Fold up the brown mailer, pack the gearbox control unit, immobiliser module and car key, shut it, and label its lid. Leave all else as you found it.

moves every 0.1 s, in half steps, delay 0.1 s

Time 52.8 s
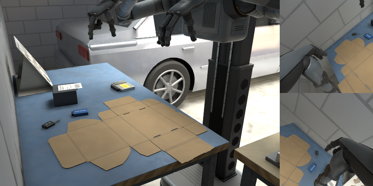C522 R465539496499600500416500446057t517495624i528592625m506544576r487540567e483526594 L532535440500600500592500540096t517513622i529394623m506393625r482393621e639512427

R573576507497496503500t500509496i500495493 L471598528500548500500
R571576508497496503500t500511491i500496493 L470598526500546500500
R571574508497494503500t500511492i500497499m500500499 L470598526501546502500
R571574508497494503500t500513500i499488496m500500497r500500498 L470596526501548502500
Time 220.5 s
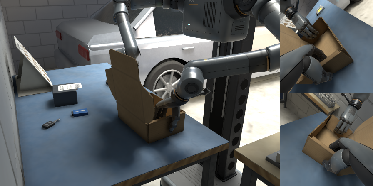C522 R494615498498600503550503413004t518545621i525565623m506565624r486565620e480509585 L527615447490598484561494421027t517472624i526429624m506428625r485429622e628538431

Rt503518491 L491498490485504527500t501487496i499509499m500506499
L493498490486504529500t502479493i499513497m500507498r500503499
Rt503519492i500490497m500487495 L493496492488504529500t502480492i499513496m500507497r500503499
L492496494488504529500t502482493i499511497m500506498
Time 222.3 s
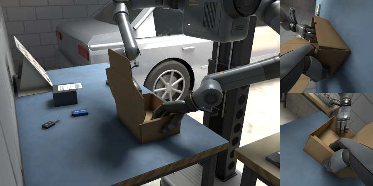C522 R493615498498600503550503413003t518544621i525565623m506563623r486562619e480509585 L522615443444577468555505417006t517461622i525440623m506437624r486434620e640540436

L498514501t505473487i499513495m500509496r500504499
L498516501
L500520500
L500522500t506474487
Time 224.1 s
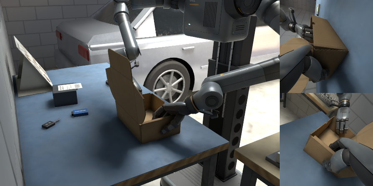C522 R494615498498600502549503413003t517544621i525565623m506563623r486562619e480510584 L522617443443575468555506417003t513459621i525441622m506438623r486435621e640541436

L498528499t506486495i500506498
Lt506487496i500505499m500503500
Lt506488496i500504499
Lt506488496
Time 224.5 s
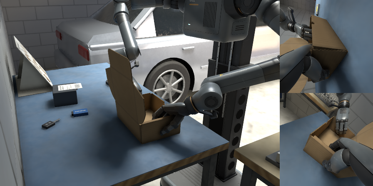C522 R494615498498600502549503413003t517544621i525565623m506563623r486562619e480510585 L522617443444576468555506417004t512461621i525441623m506438623r486435621e640541436

Lt506488496i500503499m500502499
Lt506489497
L499526498
Ri500491497m500488494r499497499 L499530498
L499532498
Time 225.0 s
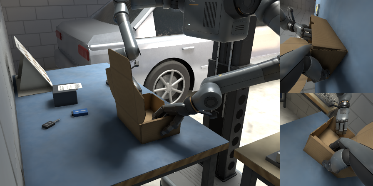C522 R494615498498600502550503413003t517544621i525565623m506563623r486562619e480510585 L522618443444576468555506417005t513462622i525442623m506438623r486436621e639541436

Ri500489497m500486494r499497499 L499534498
L501534496
L501534496t505489496
hold
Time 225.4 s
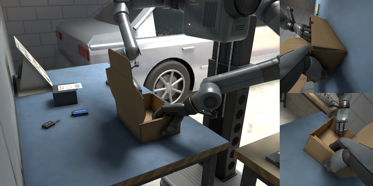C522 R494615498498600502550503413003t517544621i525565623m506563623r486562619e480510584 L522618443445577468556506417005t513462622i525442623m506439623r486436621e639541436

hold
Lt503494499i500501500m500501500
Lt500500501i500501500m500501500r500501500
Lt500499500i500500499m500499500r500499500
Lt500499500i500500499m500500499r500499500
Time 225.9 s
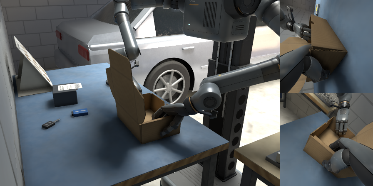C522 R494615498498600502550503413003t517544621i525565623m506563623r486562619e480510584 L522618444445578468556505417007t513463622i525442623m506439623r486436621e638541436

Lt501498499i500499500m500499500
Li500500501m500501500r500502500
Lt501497499r500503500
Li500501500r500503500
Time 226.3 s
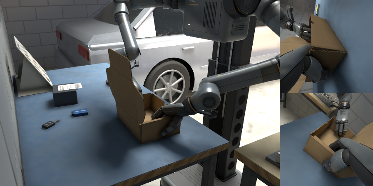C522 R494615498498600502550503413003t517544621i525565623m506563624r486562619e480510585 L522619444446578469556505417008t512464623i525441623m506438623r486436621e638541436

Lt502496499
Lr500502500
L502530493t502495499r500503500
L502532493r500503499
L503534495t502494498
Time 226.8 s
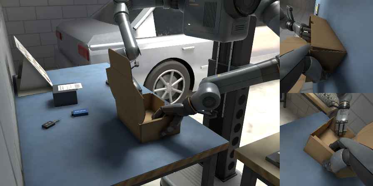C522 R494615498498600502550503413003t517544621i525565623m506563624r486562619e480510585 L522619444446578469556505417008t512464622i525442623m506439623r486437621e638541436

L501538496i500501500
L501538496497500505500i500502500m500502500
Lt502493498
Lt503492498
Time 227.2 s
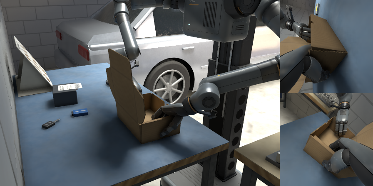C522 R494615498498600502550503413003t517544621i525565623m506563624r486562619e480510584 L522619444446578468556505417007t512465622i524442623m506439623r486438620e638542436

hold
Lt503491498
R498510499t501511496i500495499m500493497r500499500 Lr500502500
R498508499t500501500i500499500m500499500r500499500 Lt503490498
R499506498t500499500i500501500m500501500r500501500 Lt504490497
R499504496t500499500i500502500m500501500r500502500 Li500501499m500501500
Rt500498500i500502500m500502500r500503500 Lt504489497r500503499
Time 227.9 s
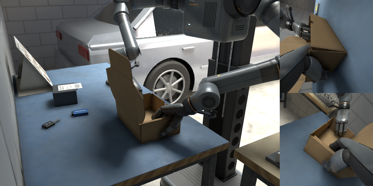C522 R494615499498600503550503413006t517543622i525566623m506564624r486563619e480509584 L522619444447578468556505417006t512464623i524443623m506440623r486438621e638542436

Lt504489497
Rr500501500
Rt500500499m500500499r500499500 Lm500502499
Rr500497500 Lt504488496
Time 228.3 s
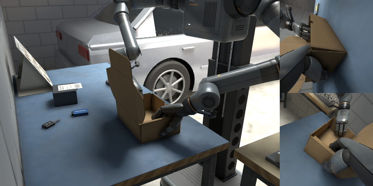C522 R494615499498600503550503413011t517541622i526569624m506567624r486566619e480509584 L522619444447578468556505417006t512464622i524443622m506440623r486438621e638542436

Rr500496500 Lt505488496
Li500502500m500502499
R499502498502504501500t500489501i501507500m500506500r500504500 Lt505487496
R506498500502510501500t500479502i502517501m500512501r499511501e499482498 Lr500503498
R516496504502518499500t500474502i502521501m500517501r498518501e499488511
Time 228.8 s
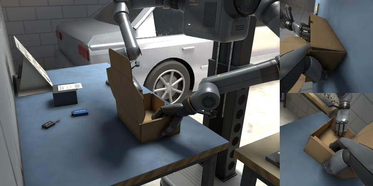C522 R494615499498600503549504413014t517538622i526570624m506568623r486565620e480508584 L522619444447578468556505417005t512464622i524443623m506440623r486438621e638542436

R521498506502524499500t500480501i501513501r499516500e499516538 Lt505486496
R527498506502528499500i500504500m500506500r499515499e503552558 L503536495
R529500506502534499500i500498500r499510499e510572566 Lm500503499r500504499
R528498504502538499500t500498500i500496500r500502500
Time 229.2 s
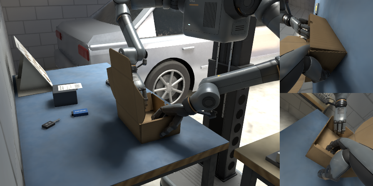C522 R500614501498600505534506406058t517513624i527589625m506585624r484586620e480512591 L522619444447578468556504417005t512463622i524443623m506440623r486438620e638543436

R528498502502540501500i500496500r500495501 Lt506486495i500502499
R527498500501542502500i500496500r501493501 Lt506485495
R529498499500544500500
R527500500502542499500m500498500r501494500
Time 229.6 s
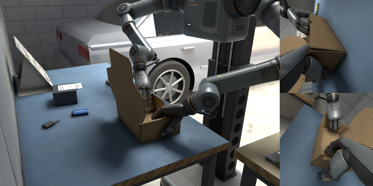C522 R507613502499600507505507400057t517511624i527584625m506585624r484587621e484527602 L522619444447578468556505417005t512463622i524443623m506440623r486438620e638543436

R525500499504538499500 Lt506485495i500503499
R517500495504538499500r501494500 Lr500505499
R509500489502538499500e512530490 Lm500504499
R501500483502538499500r501494500e509528483 Lt506484495
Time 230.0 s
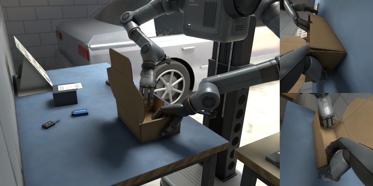C522 R513612503502600508475509403056t517511624i527583625m506583624r484585621e489537604 L522619444447578468556504417005t512463622i524443623m506440623r486438620e638543437

R498500480503536497500
R494500479503536497500 Lt506484494m500504498
R494500481504534499500
R490502482502526499500 Lt507483494
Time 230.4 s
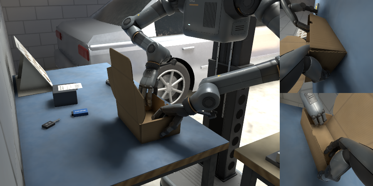C522 R514612500505600508453510412056t517511624i527583625m506583624r484582621e491543600 L522619444446578468556505417005t512463622i524443623m506440623r486438621e638543436

R485502486
R482502489
R483504491r500501500
R485504492r500502500
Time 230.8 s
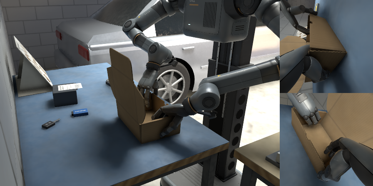C522 R512611497507599508441511420056t517510624i527583625m506583624r485579621e492546597 L522619444446578468556505417005t513463622i524443623m506441623r486438621e638543436

R485502492t499501500r500503500 Li500504499
R485502492t499502500r500503500 Lt507482494
Rr500503500
Rt498503500r500503500 Lr500505498
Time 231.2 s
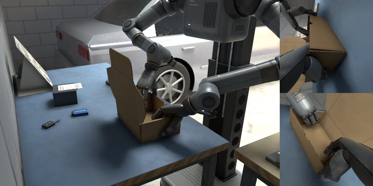C522 R511611497507599508440511420058t518508624i527583625m506583624r484581621e492545597 L522619444447578468556504417005t513463622i524443623m506441623r486438621e638543436

Rt498504500r500503500 Lt507482493
hold
Rt498504500r500502500 Lt507481493
Rt498505500 Lt509488497i500499501m500501500r500503499
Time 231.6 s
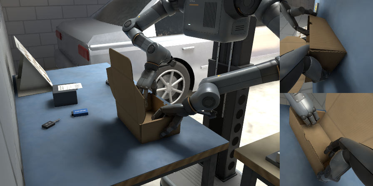C522 R511611497507599508440511420058t517509624i527583625m506583624r484583621e492545597 L522619444447578467556504418005t513463622i524443623m506441623r486439620e638543437

Lt507484495i500504499m500503500r500502500
Lt507474489i499511496m500506498r500503499
Lt507467484i499515493m500508497r500504499
R493504496
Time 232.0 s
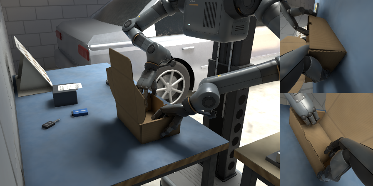C522 R511611497507599508440511420057t517510624i527583625m506583624r484584621e492545597 L522619444447578467557504418004t513463622i524444623m506441624r486438621e638543437

R502508501501496502500t498505499 L503532497i499515493m500508496
R516514510499494502500 L503530497
R515514516498484501500r500499500 L503526497
R509510516498474501500t501499500e492480523 L503524497
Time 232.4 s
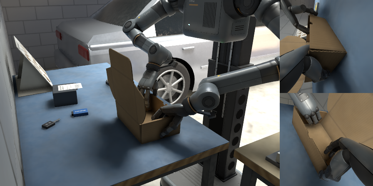C522 R513613498505600507443509418052t515514623i527583625m506583624r484586621e493546598 L522619444447578467557504418003t513463622i524444623m506441623r486438621e639544437

R505506515500466500500t502496501r500497500 L501522498
R500506515502464499500r500496501 L501520498
R496506514502464499500 L503518497
R494506514499464498500r500495500
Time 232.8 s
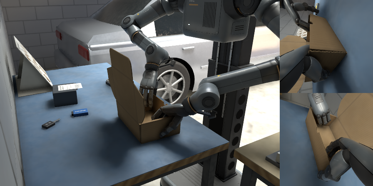C522 R514613502502600508465508407056t517511624i527583625m506583624r484585621e491541603 L521619444447578468556505417003t513463622i524444623m506441623r486438621e639543437

R489506512501462498500
R481506506502464499500
R481504500500476500500r500497500
hold
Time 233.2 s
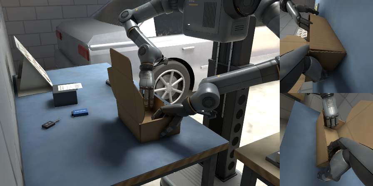C522 R511614504500600508491508401056t517511624i527583625m506583624r484582621e487533605 L521619444446578468556505417003t513463622i524444623m506441623r486438621e639543436

hold
R498502499502500499500r500499500
hold
hold
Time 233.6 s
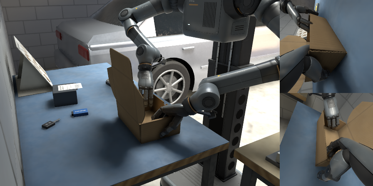C522 R510614504501600509493509401056t517511624i527583625m506583624r484582621e487532605 L521619444446578468556505417003t513463622i524444623m506441623r486438621e639543437

R484504496498486501500t500501500i500498500m500499500
R471506494496470499500t500504500i500495500m500495500r500499500e484458488
R467506493496464499500r500499500
R466506492496462499500t500504500i500495500m500495500r500500499
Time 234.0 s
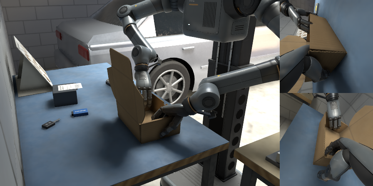C522 R506614504499600506508506400051t517512624i527580625m506580624r484582621e485527603 L521619444447578468556505417003t513463622i524444623m506441623r486438621e639543437

R467504489495464497500t500504500i500495500m500495500r500500499
R469504488495468497500t500504500i500495500m500500501r500500501
R474504489497474497500t500504500i500495500m500501500r500500501
R478504490497480497500t500504500i500499500
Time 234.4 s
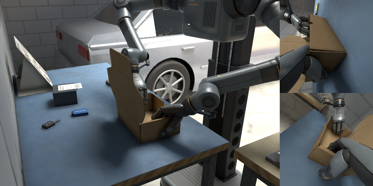C522 R500615502499600502533502406043t517517624i526575625m506578625r484582621e481515595 L521619444446578468556505417003t513463622i524444623m506441623r486438621e639543437

R482502489495490497500t500504500
R486502490496498499500t500504500
R493504492497500497500t500504500
R496504493497500497500t500504500i500499500
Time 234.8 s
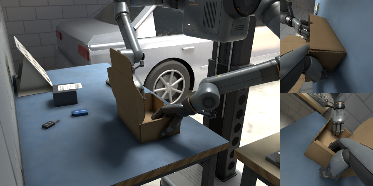C522 R497615500501600498539498408039t517522624i526575625m506579625r484582621e480506586 L522619444446578468556505417003t513463622i524444623m506441623r486438621e639543437

R499502490496500499500t500504500
R501502491498500499500t500504500
R502502493t500504500
R501502491t500504500
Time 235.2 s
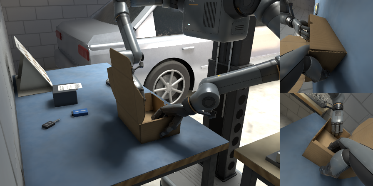C522 R497615498502600495539495408034t517526624i526575625m506579625r484582621e480505584 L521619444447578468556504417003t513463622i524444623m506441623r486438621e639543437

R501502496500500500500
Rt500504500
Rt499504500
Rt499504500
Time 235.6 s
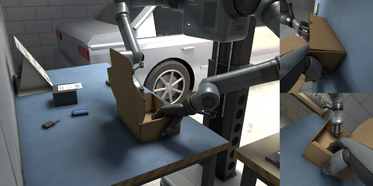C522 R497615498502600495539495408030t517531624i526575625m506579625r484582621e480506584 L522619444447578468556505417003t513463622i524444623m506441623r486438621e639543437

Rt500504500
R499502496t501511496i499492498m500496499r500498500
Rt503524490i499484496m500492498r500496499
Rt504533483i498479494m500490497r500495499
R501498496498500499500t504529485i499484496m500493498r500495499
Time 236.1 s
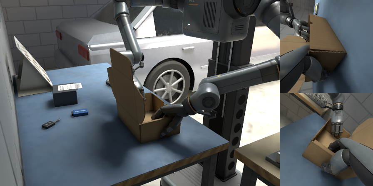C522 R497615498502600495539495408019t517537623i526570624m506575624r484580621e480506584 L522619444446578468556505417003t513463622i524444623m506441623r486438621e639542437

R504496493495500497500t505526487m500495499r500495500
Rt505523489i499490497r500496500
R505498490495498497500t505523489i499489497m500498500r500496500
Rt505524488i499487496m500498500r500496500
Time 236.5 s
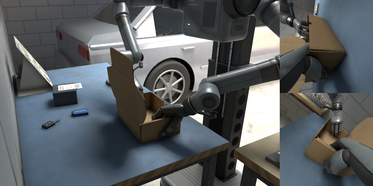C522 R496615499502600494538494408005t516543620i525563623m506567622r485574620e480506586 L522619443446578468556505417004t513463622i524444623m506441623r486438621e638542436

Rt505524488m500497500r500496500
Rr500496500
Rr500496500
Rr500496500
